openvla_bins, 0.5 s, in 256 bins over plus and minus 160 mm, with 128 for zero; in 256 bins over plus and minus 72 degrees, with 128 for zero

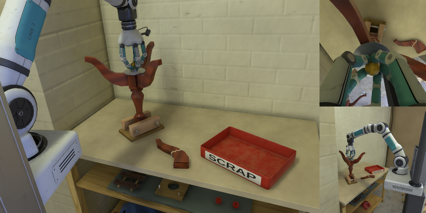R -109 -174 1114, 8 90 43, -14 43 -89, 26, tips 0 -21 147, 15 -14 146, 15 13 147, -3 21 145, -22 0 146. Base. Camera 626, -8 -90 -42

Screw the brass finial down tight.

132 101 100 129 123 125 87 128 115 128 144 128 129 134 141 129 115 136 129 117 120 129 128 128 128
